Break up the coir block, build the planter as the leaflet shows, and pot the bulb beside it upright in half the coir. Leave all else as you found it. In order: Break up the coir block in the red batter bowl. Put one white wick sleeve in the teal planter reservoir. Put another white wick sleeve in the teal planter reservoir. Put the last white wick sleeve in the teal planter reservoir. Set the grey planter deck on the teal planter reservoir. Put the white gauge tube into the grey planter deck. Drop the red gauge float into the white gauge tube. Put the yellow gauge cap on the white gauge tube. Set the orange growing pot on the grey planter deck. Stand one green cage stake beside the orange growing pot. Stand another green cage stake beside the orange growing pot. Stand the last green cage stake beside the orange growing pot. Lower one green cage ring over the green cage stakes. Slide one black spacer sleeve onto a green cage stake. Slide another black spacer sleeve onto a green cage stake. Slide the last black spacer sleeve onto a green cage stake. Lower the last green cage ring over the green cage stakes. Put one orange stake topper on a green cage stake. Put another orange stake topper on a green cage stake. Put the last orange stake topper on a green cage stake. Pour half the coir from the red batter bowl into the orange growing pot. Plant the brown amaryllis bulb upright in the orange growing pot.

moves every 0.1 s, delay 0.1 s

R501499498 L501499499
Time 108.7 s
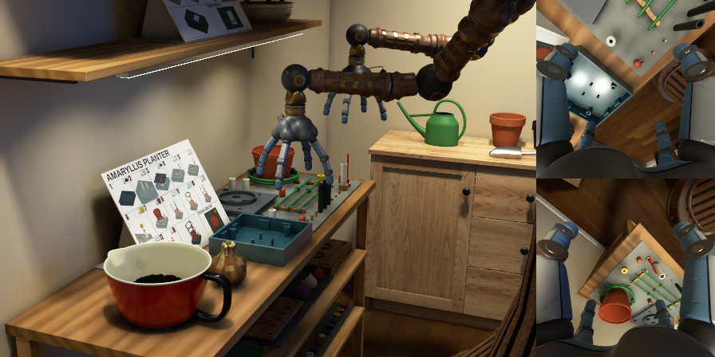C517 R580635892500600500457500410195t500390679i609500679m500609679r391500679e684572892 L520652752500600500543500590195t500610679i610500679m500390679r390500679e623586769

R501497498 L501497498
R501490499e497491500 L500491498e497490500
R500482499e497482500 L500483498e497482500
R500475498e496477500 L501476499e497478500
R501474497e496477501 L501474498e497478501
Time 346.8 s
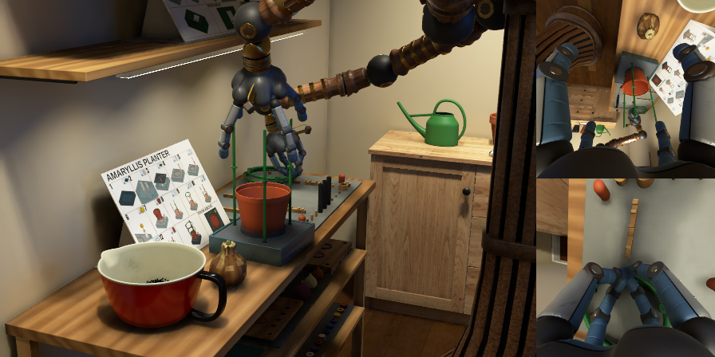C517 R525684869539591513421541455000t500491674i512497676m498511676r491501674e598590851 L498597652508592539418528450195t500610679i610500679m500390679r390500679e577483585

R496498500504498497500
R496498501503499499500
R496500501502500500500
R498501502501500500500
R499501501
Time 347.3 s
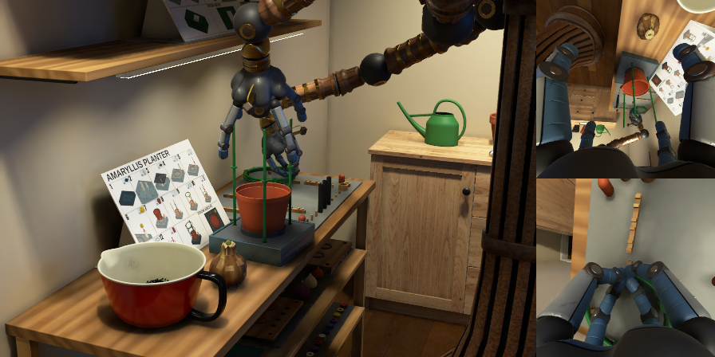C517 R522684869542589518423546455000t500491674i512497676m498511676r491501674e592588846 L498598652508592539418528450195t500610679i610500679m500390679r390500679e577483585

Ri467503473m502466472r530499476
Rt500512491i476503482m502476481r521499484
Rt500496499i496503495m502496495r501499497
Rt500486504i510503502m502511502r486499504
Rt500485505i512503503m501513503r485500505
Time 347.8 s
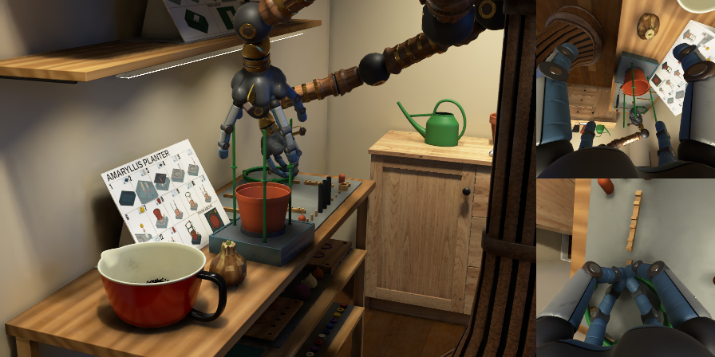C517 R522684869542589519423546455004t500489674i514497676m499512676r489500674e590588845 L498598652508592539418528450195t500610679i610500679m500390679r390500679e577483585

Rt500489504i511502504
hold
Ri502500501m500504502
R502498499m500504501
R500493499499500501500m501505502
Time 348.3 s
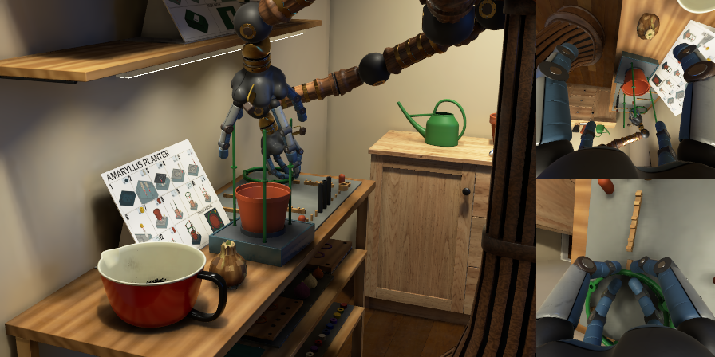C517 R522684869542589519423546455027t500475679i525500679m500522678r476500679e591587845 L498598652508592539418528450195t500610679i610500679m500390679r390500679e577483585

R498488498499500503500t500498500i502500499m501506501r498500500
R501488499497502508500m500503500
R506491501495503513500i502500500m500501500r498500500e535507532
R509492503493504517500
R510491503492504519500m500499500
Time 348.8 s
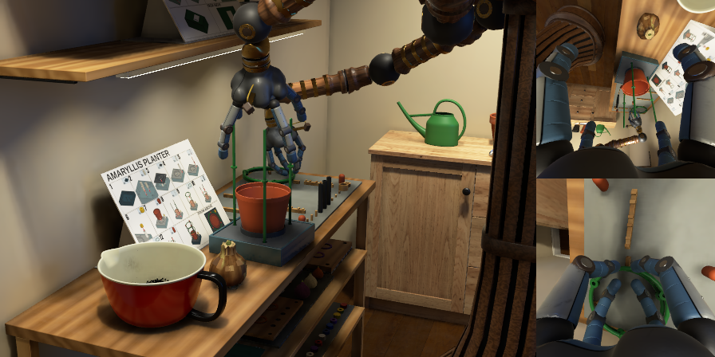C517 R521679869529595513416532456034t500474679i527500679m500528679r474500679e601589855 L498598652508592539418528450195t500610679i610500679m500390679r390500679e577483585

R511492502492505520500
R510492502492505519500
R507495501495503513500
R503498501498501505500
hold
